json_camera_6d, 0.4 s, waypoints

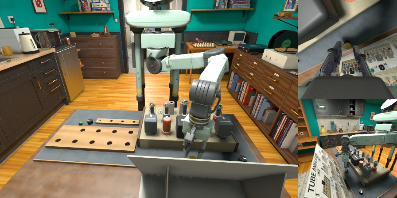R 161 195 567, 2 88 48, 82 26 -50, 34. Base. Camera 514, -2 -88 -48
{"arm": {"position": [0.161, 0.195, 0.567], "rotation": [0.568, -0.405, 0.717, 0.823, 0.260, -0.505], "gripper": 0.034}, "base": [0.000, 0.000, 0.000]}

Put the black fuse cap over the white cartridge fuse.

{"arm": {"position": [0.162, 0.214, 0.578], "rotation": [0.568, -0.406, 0.716, 0.823, 0.261, -0.504], "gripper": 0.000}, "base": [0.000, 0.000, 0.000]}
